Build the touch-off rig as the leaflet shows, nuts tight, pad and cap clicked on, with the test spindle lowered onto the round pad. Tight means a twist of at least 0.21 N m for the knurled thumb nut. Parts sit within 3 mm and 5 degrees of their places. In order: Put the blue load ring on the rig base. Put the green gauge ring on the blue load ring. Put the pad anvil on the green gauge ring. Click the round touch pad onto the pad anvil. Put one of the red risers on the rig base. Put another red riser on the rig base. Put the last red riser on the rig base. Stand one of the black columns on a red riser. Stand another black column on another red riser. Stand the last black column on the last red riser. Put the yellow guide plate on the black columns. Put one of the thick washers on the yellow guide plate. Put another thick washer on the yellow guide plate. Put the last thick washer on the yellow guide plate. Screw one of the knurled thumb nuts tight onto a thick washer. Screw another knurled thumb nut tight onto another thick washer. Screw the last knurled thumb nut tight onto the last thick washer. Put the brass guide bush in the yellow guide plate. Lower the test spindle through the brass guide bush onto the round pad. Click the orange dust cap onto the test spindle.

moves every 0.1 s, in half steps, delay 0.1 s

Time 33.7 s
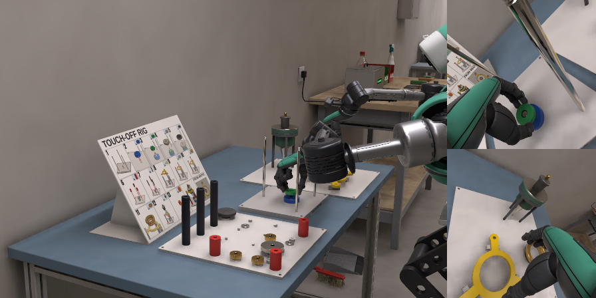C514 R595613725500600500453500588096t515488623i521606624m504606625r487607622l472604602e685573739 L556635671498600500579501439033t516478624i524430625m506429625r490457556l478458551e563586571

L501512499e500498500
L500510500
L500508500
hold
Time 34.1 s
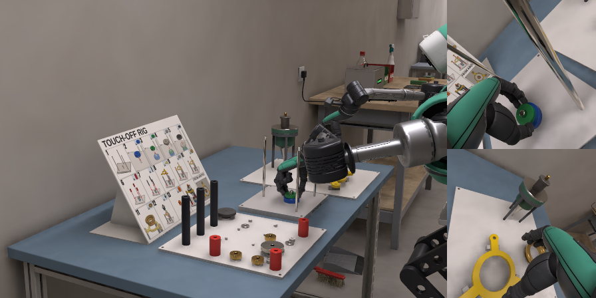C514 R595613725500600500453500588096t515488623i521606624m504606625r487607622l472604602e685573739 L556638671498600500579501439033t516478624i524430625m506429625r490457556l478458551e563586571

hold
L500500500t501488498i499506499m500506498
L500498500t500495499i500502499m500503499
L500496500t500501500i500499500m500499500
L500488500t500501500i500499500m500499500
L500464500t500502500i500498500m500498500
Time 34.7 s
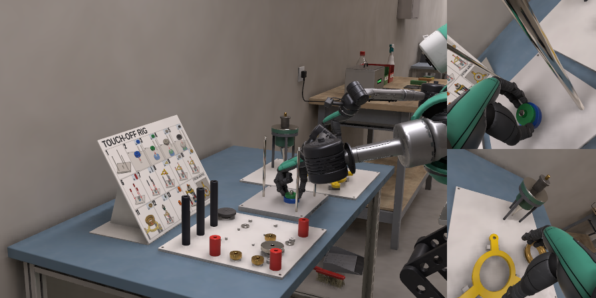C514 R595613725500600500453500588096t515488623i521606624m504606625r487607622l472604602e685573739 L556638671499600500579501439036t515479624i524429625m506428625r490457556l478458551e563587571

L500438500501500499500t500502500i500498500m500498500
L501414499500500497500t500506500i500493500m500493500r500502504l500501503
L500398500502500496500t500511500i500488500m500489500e492454500
L500390500502500496500t500511500i500488500m500488500r500502507l501502506
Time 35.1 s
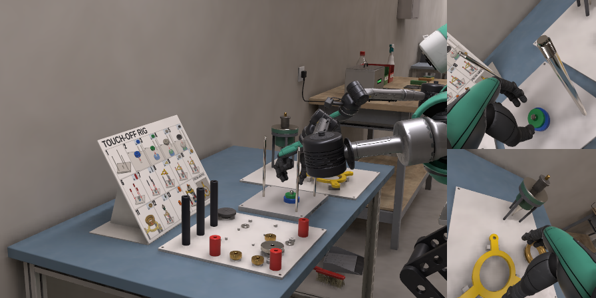C514 R595613725500600500453500588096t515488623i521606624m504606625r487607622l472604602e685573739 L557624671500600500579501439045t515483624i524424625m506423625r490458558l478459552e562583571

L499388496502500496500i500492500r500500504l500501503
L496390484502502496500r500500504l500500503
L492396469503500494500r500500502l500500502
L486410444503500494500r500500502e500466453
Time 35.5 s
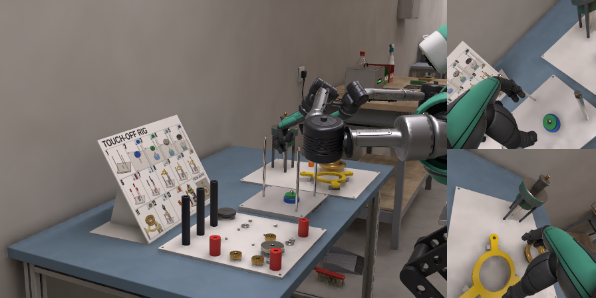C514 R595613725500600500453500588096t515488623i521606624m504606625r487607622l472604602e685573739 L556601669502600502579500438064t515492624i524414625m506414625r490459563l478460557e561573571

L484426425502500496500r500500502e503470434
L479452407500500494500l501500501e510484414
L476478399502500493500r500501501
L476512396
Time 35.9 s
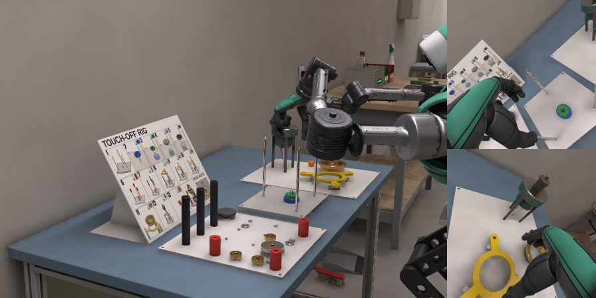C514 R595613725500600500453500588096t515488623i521606624m504606625r487607622l472604602e685573739 L552588653506600504579498439064t515493624i524414625m506413625r490459565l478460558e561568558

L476538399502500496500l500501501
L476550402500500494500
L477552403500500494500
L479554405502500496500
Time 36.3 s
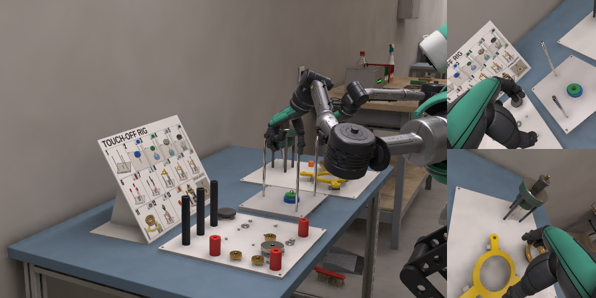C514 R595613725500600500453500588096t515488623i521606624m504606625r487607622l472604602e685573739 L547595632509599505579496439064t515493624i524414625m506413625r490460566l478461559e568572536

L477554403502500496500
L477552403503500494500
L479552405
L479554405502500496500
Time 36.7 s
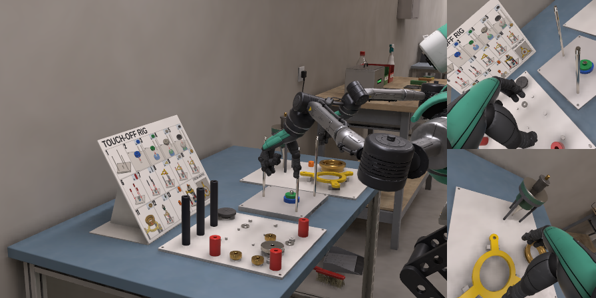C514 R595613725500600500453500588096t515488623i521606624m504606625r487607622l472604602e685573739 L543607613512599507579494438064t515493624i524414625m506413625r490460566l478461559e582572516

L479554405502500496500
L477552403503500494500
L479552405
L479548410502500496500e546488476
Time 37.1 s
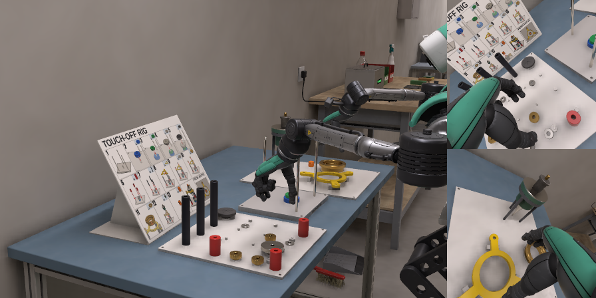C514 R595613725500600500453500588096t515488623i521606624m504606625r487607622l472604602e685573739 L538618593516598509578493438064t515493624i524414625m506413625r490460566l478461559e596568505

L481542422502500496500
L486530444
L491520464
L498510483
